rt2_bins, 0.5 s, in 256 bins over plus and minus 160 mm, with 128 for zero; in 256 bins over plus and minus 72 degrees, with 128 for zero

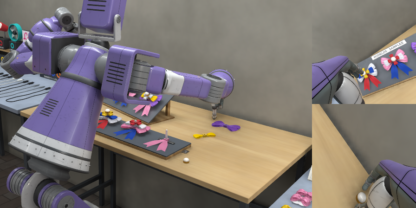R 706 -132 15, 0 0 -100, 87 50 0, 20, tips 15 22 124, 15 71 125, 6 43 74, -10 40 66. L 388 381 249, 0 0 -100, -100 0 0, 96, tips 15 12 123, 21 -106 124, 4 -106 125, -13 -107 122. Base. Camera -947 -1074 690, 75 58 -32, 62 -78 3

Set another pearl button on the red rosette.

0 128 128 128 128 128 128 235 128 136 128 129 121 128 128 128 128 128 128 128 128 128 128 128 128 128 0 128 128 128 128 128 128 128 128 128 128 128 128 128 128 128
